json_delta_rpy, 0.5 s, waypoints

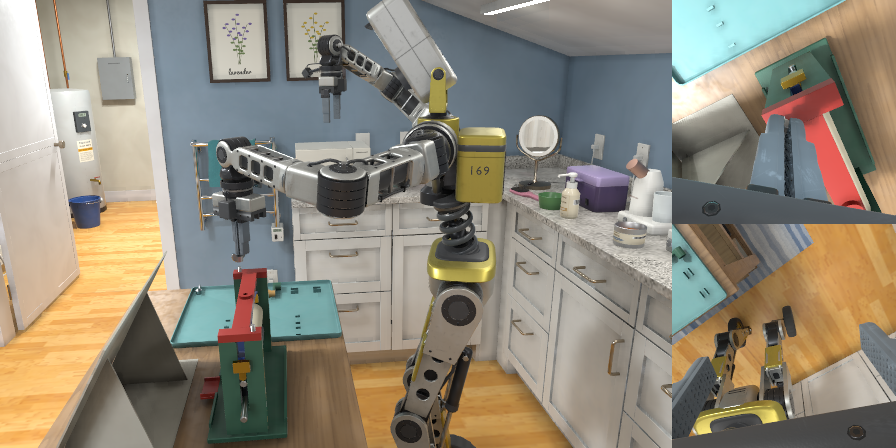R 380 -238 482, 0 0 -100, 0 -100 0, 110. L 423 372 258, 0 0 -100, -94 33 0, 3. Base. Camera -62 1388 635, 25 -93 -28, -97 -25 -2

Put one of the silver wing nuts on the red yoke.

{"left": {"position": {"x": -0.1, "y": -0.9, "z": -16.9}, "grip": 0.00}, "base": {"forward": -0.1, "left": 0.0, "turn_left": 0.0}}
